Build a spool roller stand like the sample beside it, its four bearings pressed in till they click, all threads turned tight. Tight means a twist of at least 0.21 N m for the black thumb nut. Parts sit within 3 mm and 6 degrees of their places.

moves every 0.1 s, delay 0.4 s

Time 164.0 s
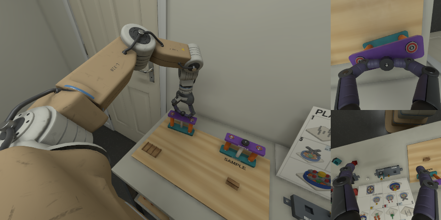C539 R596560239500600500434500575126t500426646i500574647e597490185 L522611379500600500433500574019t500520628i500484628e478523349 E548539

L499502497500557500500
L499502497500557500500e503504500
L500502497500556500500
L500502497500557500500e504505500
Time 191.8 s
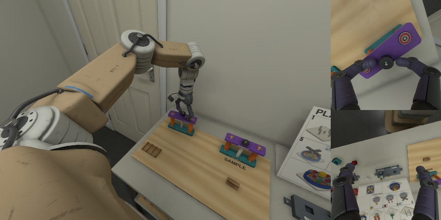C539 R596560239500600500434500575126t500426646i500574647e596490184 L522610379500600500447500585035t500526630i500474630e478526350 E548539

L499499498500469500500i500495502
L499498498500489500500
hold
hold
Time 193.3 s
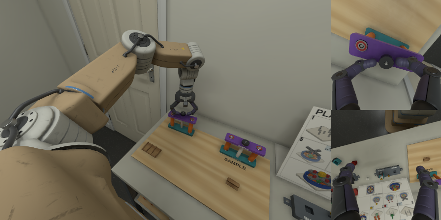C539 R596560239500600500434500575126t500426646i500574647e596490184 L522611379500600500400500507033t500525630i500475631e479526350 E548539

Lt500486493i500521487
Lt500478486i500531475
L499499499t500477484i500533472
L499502498t500475484i500534472
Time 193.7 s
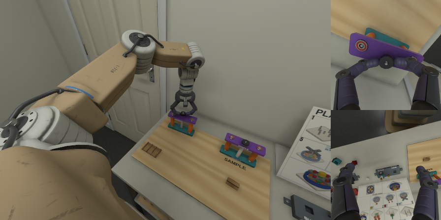C539 R596560239500600500434500575126t500426646i500574647e596490184 L522610379500600500400500507026t500523630i500481631e479526350 E548539

L499503498t500476485i500534474
hold
hold
hold
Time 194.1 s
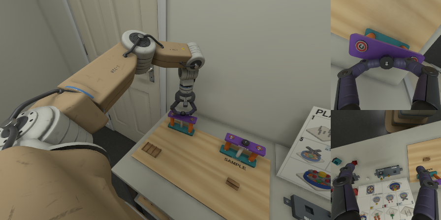C539 R596560239500600500434500575126t500426646i500574647e596490184 L522611379500600500400500507020t500520628i500483629e479526350 E548539

L499502498500524500500
L500502497500548500500
L499502497500557500500
L499502497500559500500
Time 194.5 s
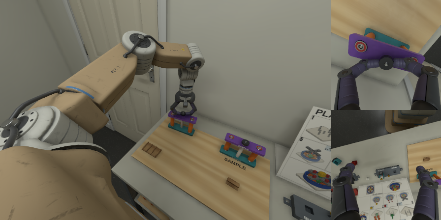C539 R596560239500600500434500575126t500426646i500574647e597490184 L522611379500600500400500507019t500519628i500483628e479527350 E548539

L499502498500559501500e505500498
L499502498500557501500
L498502498500546500500e503504500
L498502498500533500500
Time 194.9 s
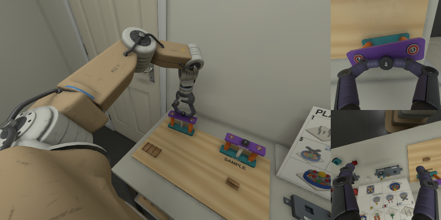C539 R596560239500600500434500575126t500426646i500574647e597490185 L523611379501600500424500566019t500519628i500483628e479525350 E548539

L498502498500526500500
L499502498500524500500e503504500
L498502499500525500500
L498502499500525501500
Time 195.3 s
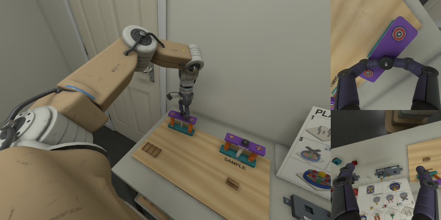C539 R596560239500600500434500575126t500426646i500574647e597490185 L523611379500600500487500599019t500519628i500483628e479524349 E548539

L498502499500525501500e505503499
L499502499500523500500
L498502499499515500500
hold
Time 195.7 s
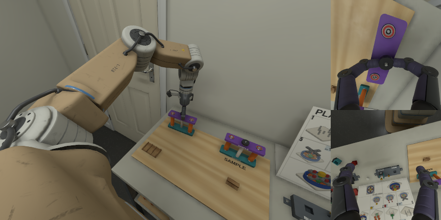C539 R596560239500600500434500575126t500426646i500574647e597490185 L523611379501600500521500598019t500519628i500483628e479524349 E548539

L499502499500502500500
hold
hold
hold
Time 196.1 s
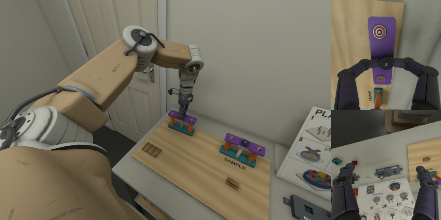C539 R596561239500600500434500575126t500426646i500574647e597490185 L523612379500600500545500589019t500519628i500483628e479524349 E548539

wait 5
L498502498500497500500
L498501498500493500500
L499500499500494501500
L499498499t500482490i500528483
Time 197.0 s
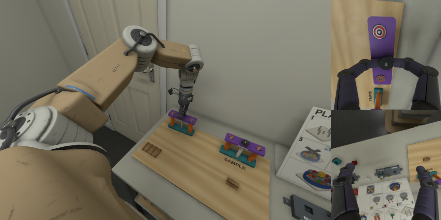C539 R596561239500600500434500575126t500426646i500574647e597490185 L523612379500600500545500589019t500519628i500483628e479524349 E548539

Lt500493497i500512496
Lt500501499i500501500
Lt500503499i500498499
Lt500505500i500497499
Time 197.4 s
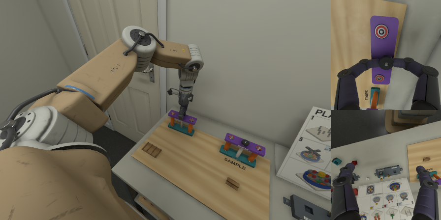C539 R596561239500600500434500575126t500426646i500574647e597490185 L523612379500600500538500592019t500519628i500483628e479524349 E548539

Lt500506501i500494500
Li500493501
Lt500501501
Li500498501
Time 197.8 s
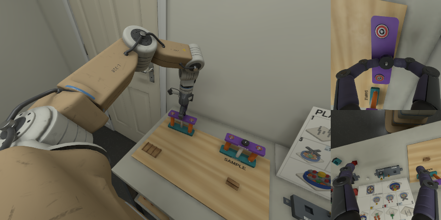C539 R596561239500600500434500575126t500426646i500574647e597490185 L522611379500600500538500592024t500522628i500481629e479524349 E548539

Lt500499501
L499497498t500493501i500504501
L499491498t500494500i500505500
L499483498500498500500t500508500i500494500
